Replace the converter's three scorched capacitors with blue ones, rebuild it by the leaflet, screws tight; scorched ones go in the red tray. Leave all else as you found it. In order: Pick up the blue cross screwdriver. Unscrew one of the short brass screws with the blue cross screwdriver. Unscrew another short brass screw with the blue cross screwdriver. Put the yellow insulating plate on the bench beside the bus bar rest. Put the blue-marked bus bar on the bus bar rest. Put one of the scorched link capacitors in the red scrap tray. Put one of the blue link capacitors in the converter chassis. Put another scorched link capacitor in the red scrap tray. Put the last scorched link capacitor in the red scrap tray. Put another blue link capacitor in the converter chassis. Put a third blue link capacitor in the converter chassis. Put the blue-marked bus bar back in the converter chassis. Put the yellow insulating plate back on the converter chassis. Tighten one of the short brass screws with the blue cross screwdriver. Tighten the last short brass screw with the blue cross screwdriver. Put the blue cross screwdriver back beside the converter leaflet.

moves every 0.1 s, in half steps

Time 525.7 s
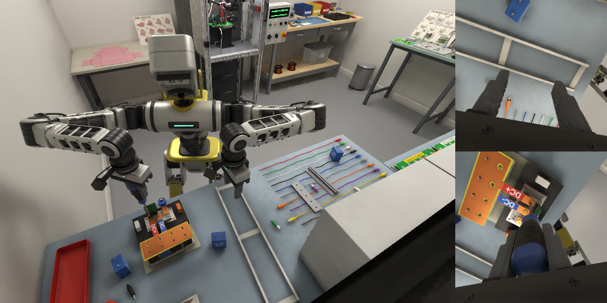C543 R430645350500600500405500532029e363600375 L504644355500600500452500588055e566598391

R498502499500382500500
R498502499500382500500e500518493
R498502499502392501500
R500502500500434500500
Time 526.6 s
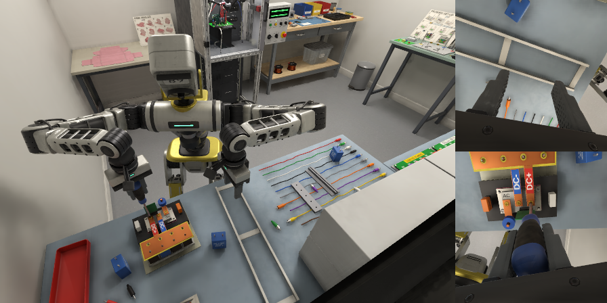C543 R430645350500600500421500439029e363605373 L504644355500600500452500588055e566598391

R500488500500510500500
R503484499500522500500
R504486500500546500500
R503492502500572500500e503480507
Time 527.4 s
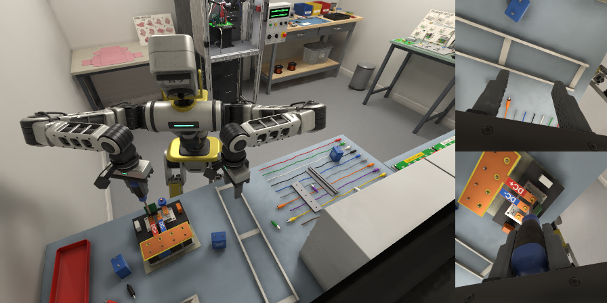C543 R431642351500600500404500529029e364598375 L504644355500600500452500588055e566598391

R505502503498608499500e503476511
R505500503498610499500
R506500501500610500500
R506502501500608500500e505476510
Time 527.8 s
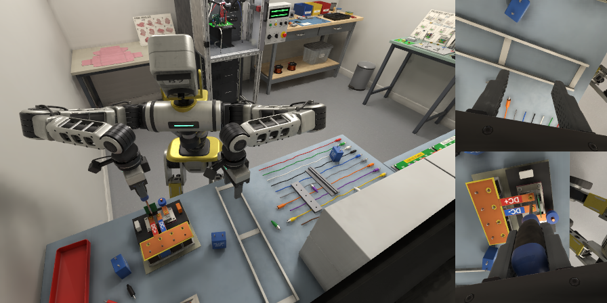C543 R433642351500600500457500590029e365594376 L504644355500600500452500588055e566598391

R505502503500608500500
R505500503498610499500
R503500502498610499500e508472514
R505502503500610500500
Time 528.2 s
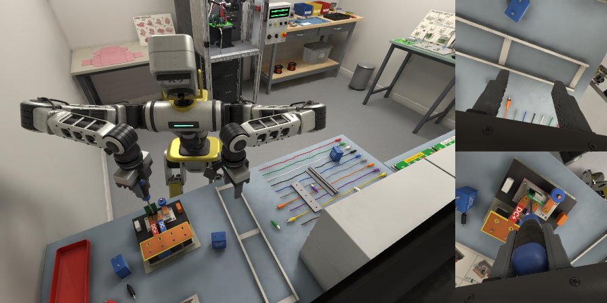C543 R434643352500600500528500596029e367588379 L504644355500600500452500588055e566598391

R505502503500608500500
R506500501500608500500e511472516
R505500503500610500500
R505500503500610500500
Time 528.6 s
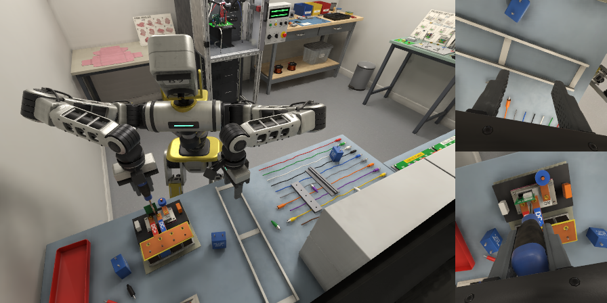C543 R435643352500600500594500535029e370582382 L504644355500600500452500588055e566598391

R505502503500608500500e516470519
R506502501500608500500
R505502503500600500500
R503504502500586500500
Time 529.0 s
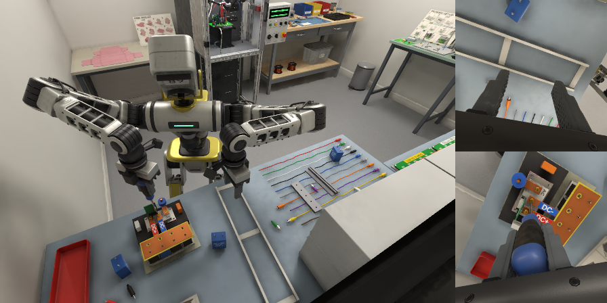C543 R436643353500600500594500465029e373576386 L504644355500600500452500588055e566598391

R502510501500562500500
R502514501499536502500
R500514500499516502500
R500510500500496500500
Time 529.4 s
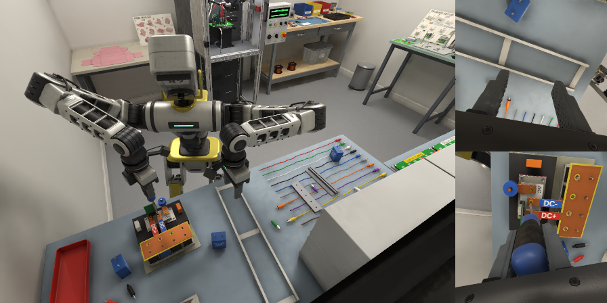C543 R436646353500600500572500431029e375574387 L504644355500600500452500588055e566598391

R500506500500450500500e492512490
R500504500500406500500
R500504500500386500500
R500504500500382500500e483532478
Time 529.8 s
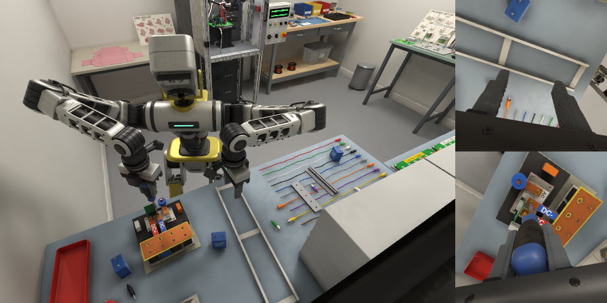C543 R437646353500600500598500481029e373578384 L504644355500600500452500588055e566598391

R500504500500380500500
R500504500500380500500
R500504500501382498500e487530483
R500502500501382498500
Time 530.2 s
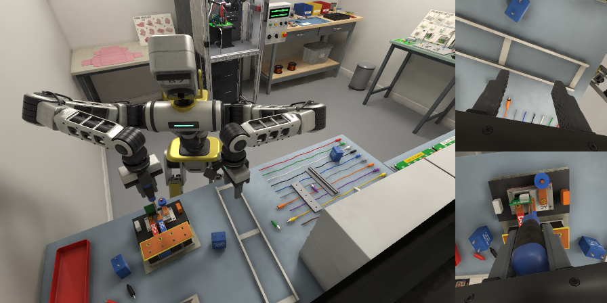C543 R437646353500600500583500556029e370585380 L504644355500600500452500588055e566598391

R500502500500382500500
R500502500500382500500
R498502499500382500500e494526487
R498502499500382500500
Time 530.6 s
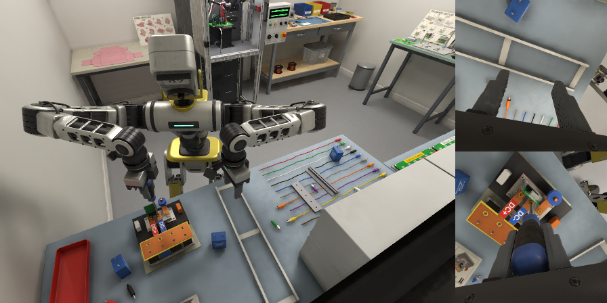C543 R437646354500600500498500600029e368591376 L504644355500600500452500588055e566598391

R498502499500382500500
R498502499500382500500e495524490
R498502499500384500500
R500502500500384500500
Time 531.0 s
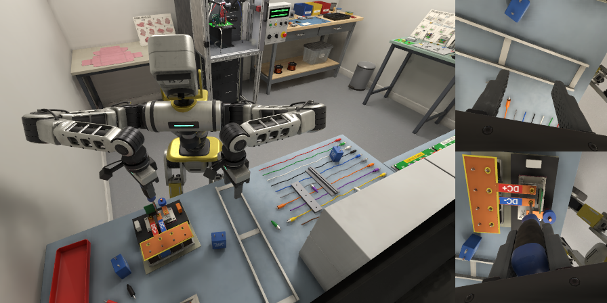C543 R437646354500600500421500562029e367596374 L504644355500600500452500588055e566598391

R498502499500382500500e499524490
R498502499500382500500
R498502499500382500500
R499502497500382500500e501520491
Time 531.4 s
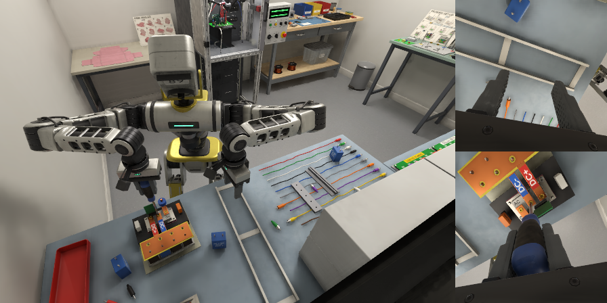C543 R436646354500600500401500489029e367602371 L504644355500600500452500588055e566598391

R499502497500382500500
R501502498500392500500
R501502498500432500500
R500502500500476500500
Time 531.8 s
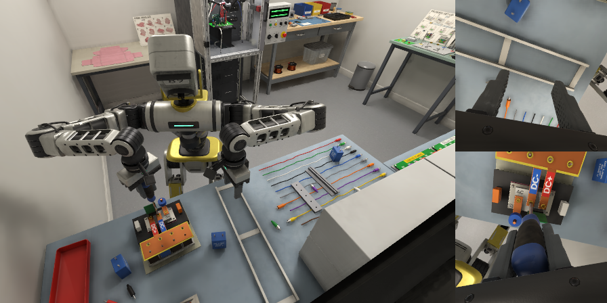C543 R436646353500600500442500418029e368606370 L504644355500600500452500588055e566598391

hold
hold
R500498500500516500500
R500494500500536500500
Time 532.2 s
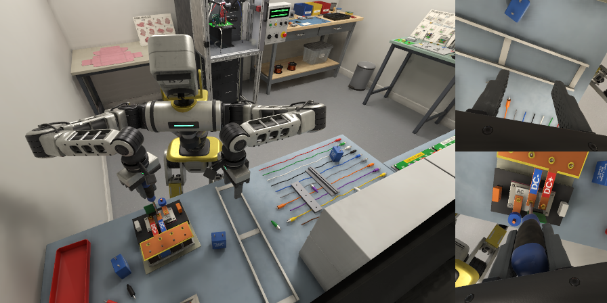C543 R436646354500600500443500418029e367606370 L504644355500600500452500588055e566598391

R500492500500570500500e499476509
R500496500500602500500
R500498500500616500500
R500500500500618500500
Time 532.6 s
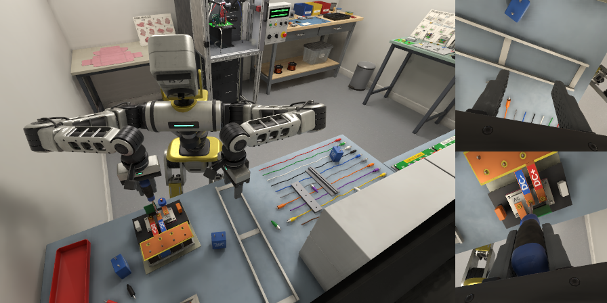C543 R436645354500600500403500476029e367601371 L504644355500600500452500588055e566598391

R502498501498618499500e500474512
R502498501498618499500
R502498501500618500500
R501500498501618498500e502474513
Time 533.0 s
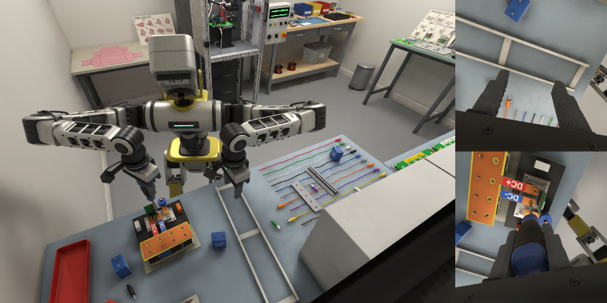C543 R437645354500600500421500561029e368596374 L504644355500600500452500588055e566598391

R501500498500618500500
R502500501500618500500
R500500500498618499500e505472515
R500498500498618499500
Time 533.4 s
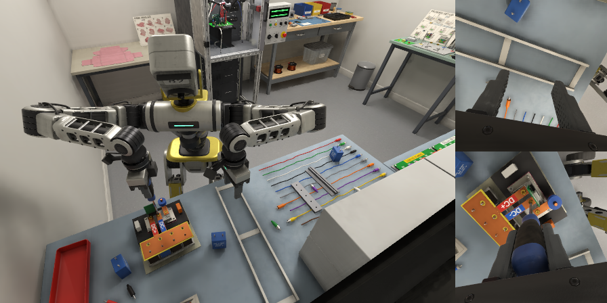C543 R437646353500600500499500600029e368590377 L504644355500600500452500588055e566598391

R500498500500618500500
R501500498500618500500e510472515
R499500497500618500500
R500500500500618500500
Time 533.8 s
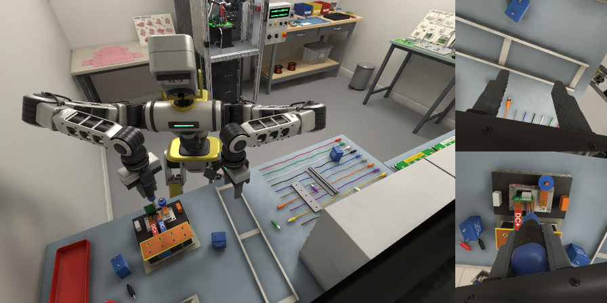C543 R437645353500600500577500563029e370584380 L504644355500600500452500588055e566598391

R498500499500618500500e513466522
R498498499500618500500
R500498500500618500500
R500500500500614500500
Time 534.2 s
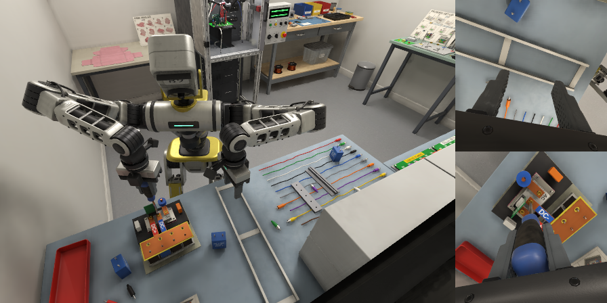C543 R437645353500600500598500479029e373578384 L504644355500600500452500588055e566598391

R497504501500596500500e518472520
R499508502500572500500
R500506500500540500500
hold
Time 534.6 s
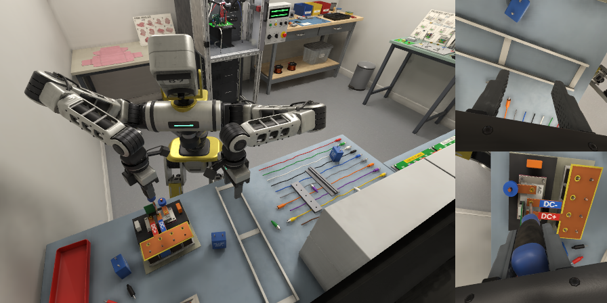C543 R436646353500600500572500431029e376573388 L504644355500600500452500588055e566598391

hold
hold
R500502500500450500500
R501502498500400500500
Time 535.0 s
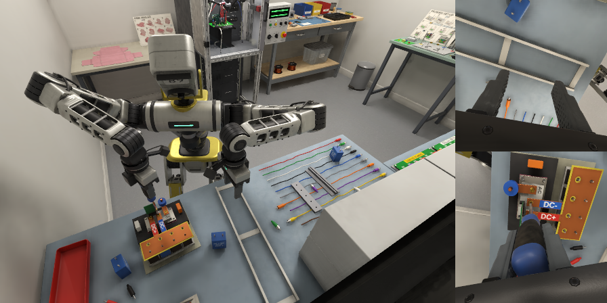C543 R436646353500600500581500441029e375574387 L504644355500600500452500588055e566598391

R500502500500384500500
R500502500500384500500e485530479
R502502501500382500500
R500502500500382500500
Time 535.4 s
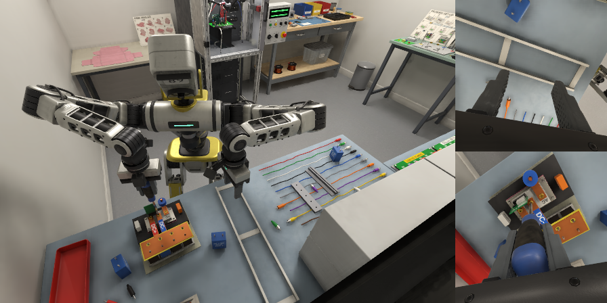C543 R437646353500600500597500525029e371581382 L504644355500600500452500588055e566598391

R500502500500382500500e487530483
R500502500500382500500
R500502500500382500500
R500502500500384500500e492528486
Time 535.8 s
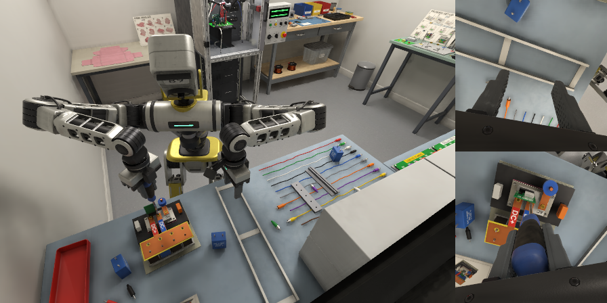C543 R437646354500600500541500591029e369588378 L504644355500600500452500588055e566598391

R500502500501384498500
R500502500500382500500e494526487
R498502499500382500500
R498502499501382498500
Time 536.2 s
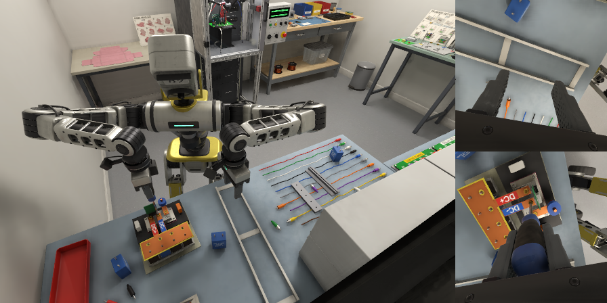C543 R437646354500600500455500589029e368594375 L504644355500600500452500588055e566598391

R498502499501384498500e495524490
R500502500500384500500
R500502500500382500500
R498502499500382500500e498522492
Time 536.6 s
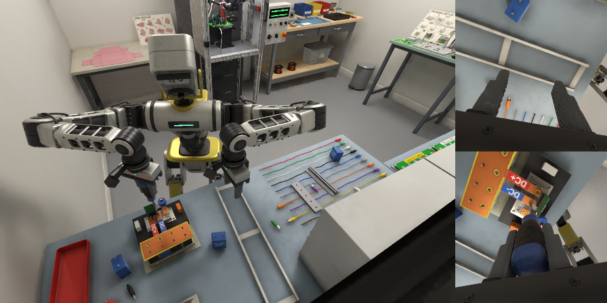C543 R437646354500600500405500532029e367599372 L504644355500600500452500588055e566598391

R498502499500384500500
R498502499500384500500
R499502497500382500500e502518492
R499502497500392500500
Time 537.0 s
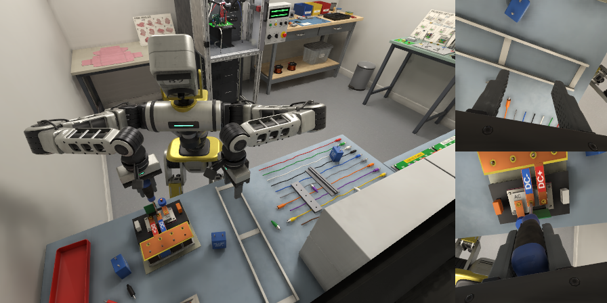C543 R436646353500600500422500438029e367603371 L504644355500600500452500588055e566598391

R500502500500432500500
hold
hold
hold
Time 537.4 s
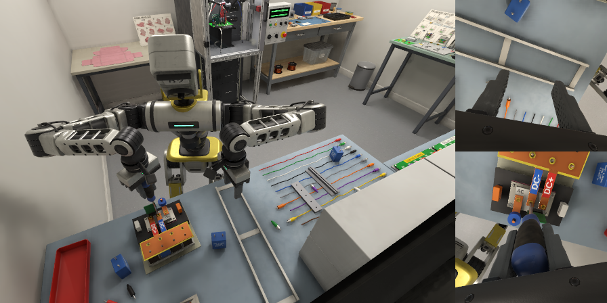C543 R436646353500600500444500417029e367605370 L504644355500600500452500588055e566598391

R500498500500516500500
R500494500500538500500
R500492500500572500500
R502496501500602500500e499476509
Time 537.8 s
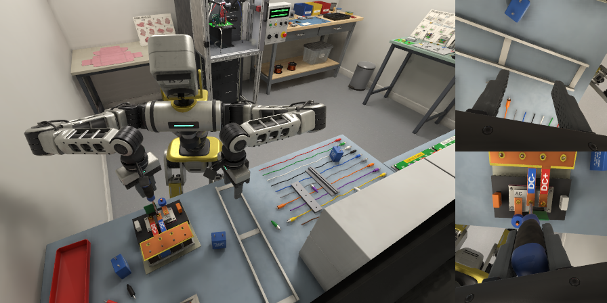C543 R436645353500600500422500437029e367604371 L504644355500600500452500588055e566598391

R502498501500614500500
R502498501500618500500
R502500501500618500500e500476512
R502500501500618500500
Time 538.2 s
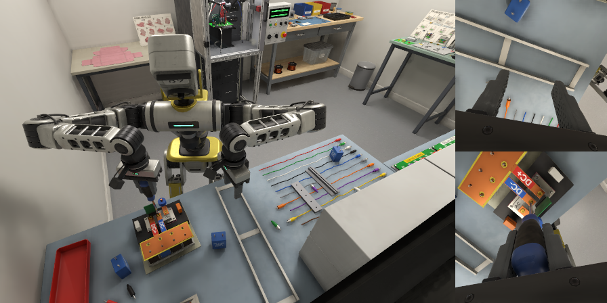C543 R437645354500600500402500521029e367598373 L504644355500600500452500588055e566598391

R500498500498618499500
R500500500498618499500e502474513
R500500500500618500500
R503498499500618500500
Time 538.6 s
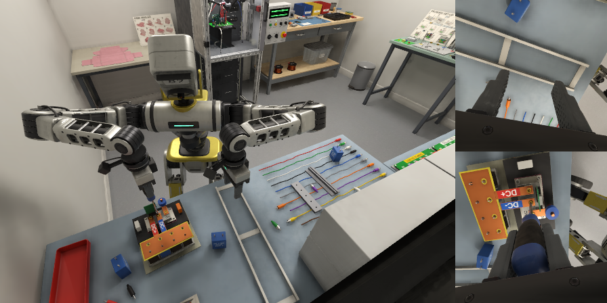C543 R437645354500600500455500589029e368593375 L504644355500600500452500588055e566598391

R501500498500618500500e505472515
R498500499500618500500
R500498500498618499500
R501498498498618499500e509470517
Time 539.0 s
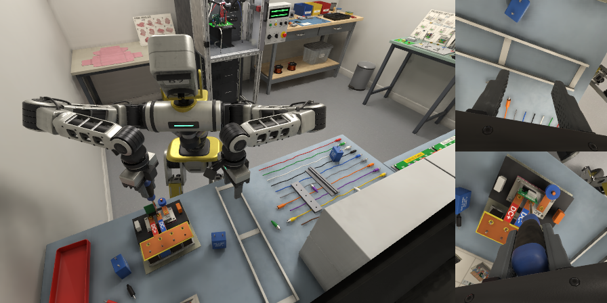C543 R437645353500600500542500591029e369587378 L504644355500600500452500588055e566598391

R499500497500618500500
R500500500500618500500
R500500500500618500500e513468522
R498498499500618500500
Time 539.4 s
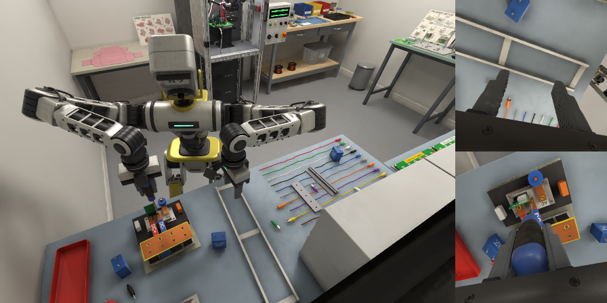C543 R437645353500600500594500534029e371581382 L504644355500600500452500588055e566598391

R498498499500618500500
R498500499500614500500e517468522
R500504500500596500500
R499508502500572500500
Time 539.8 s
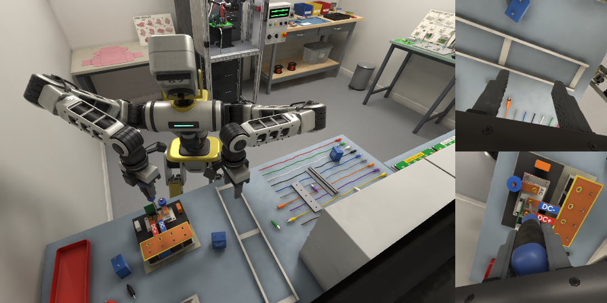C543 R436645353500600500587500450029e375574387 L504644355500600500452500588055e566598391

R499508502500540500500
hold
hold
R501504498500450500500
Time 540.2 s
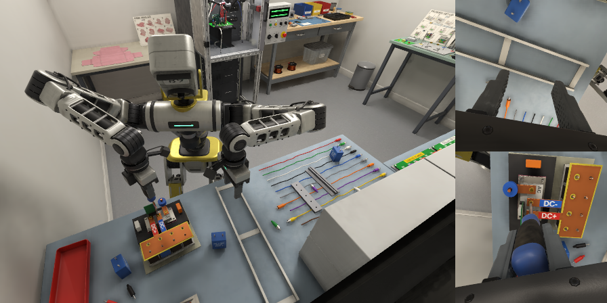C543 R436646353500600500571500430029e376573388 L504644355500600500452500588055e566598391

R501502498500400500500
R501502498500382500500e481532477
R501504498500380500500
R501502498500380500500
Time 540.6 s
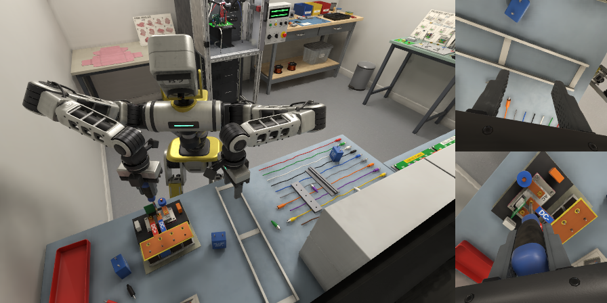C543 R437646353500600500600500492029e373579383 L504644355500600500452500588055e566598391

R500502500500380500500e484532481
R500502500501382498500
R500502500501382498500
R500502500501380498500e489528484
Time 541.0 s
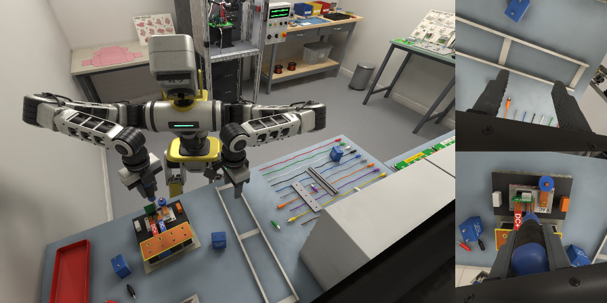C543 R437646353499600500570500572029e370586379 L504644355500600500452500588055e566598391

R500502500501380498500
R500502500498380499500
R500502500500382500500e491528488
R500502500501382498500
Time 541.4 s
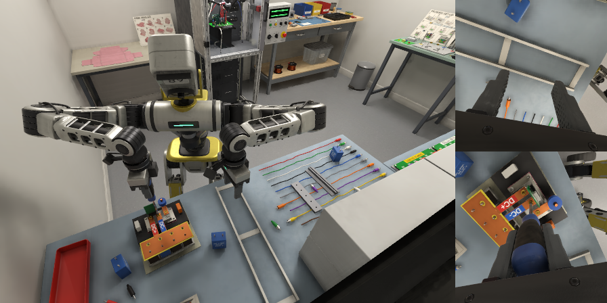C543 R437646354499600500476500597029e369592376 L504644355500600500452500588055e566598391

R498502499501382498500
R498502499501382498500e493524491
R500502500501382498500
R500502500500382500500
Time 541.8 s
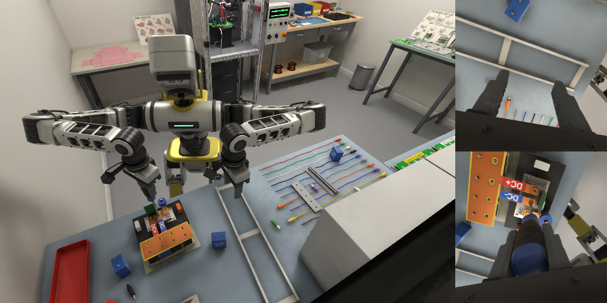C543 R437646354500600500410500543029e368597373 L504644355500600500452500588055e566598391

R498502499500382500500e496524491
R498502499501382498500
R498502499501382498500
R498502499500382500500e501522491
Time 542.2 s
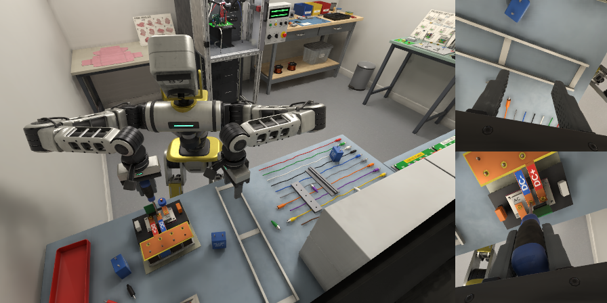C543 R436646354500600500410500457029e367603371 L504644355500600500452500588055e566598391

R499502497500390500500
R501502498500432500500
R500502500500476500500
hold
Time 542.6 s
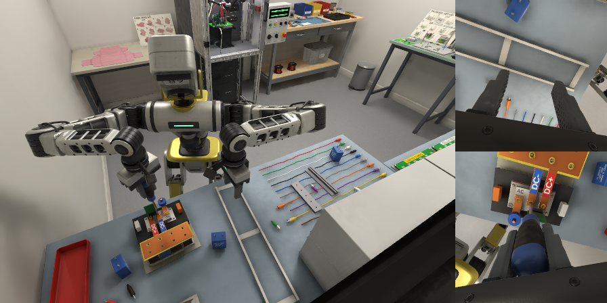C543 R436646354500600500444500417029e368605370 L504644355500600500452500588055e566598391

hold
R500498500500516500500
R500494500500538500500
R500492500500572500500e500480507
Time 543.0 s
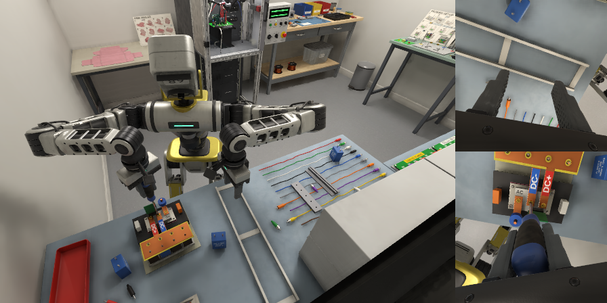C543 R436646354500600500437500422029e367604370 L504644355500600500452500588055e566598391

R500496500500602500500e498474511
R502498501500614500500
R502500501500616500500
R502500501500618500500e501476510
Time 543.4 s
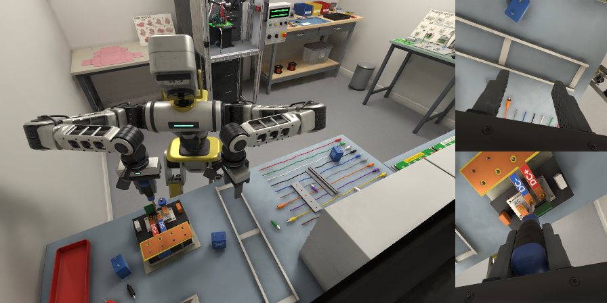C543 R436645354500600500400500498029e368600372 L504644355500600500452500588055e566598391

R500498500498618499500
R500498500498618499500
R503500499500618500500e502474513
R501500498500618500500
